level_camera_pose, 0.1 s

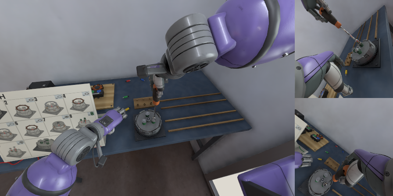R 34 271 283, 1 100 0, -22 0 98, 24, tips 13 27 124, 24 64 125, 5 67 125, -10 43 56. L -135 446 251, -8 91 41, -58 29 -76, 70, tips 15 -4 125, 21 -89 125, 4 -89 125, -12 -90 122. Base. Camera 540, 0 74 68, 100 0 0
R508568321501600500478500598024t500500500i500500500m500500500r500500500 L466611313492591541442529424070t500500500i500500500m500500500r500500500 B500500500

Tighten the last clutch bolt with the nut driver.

R508564321501600502472499596003t511531487i497485495m500484493 Lt500499500m500499500
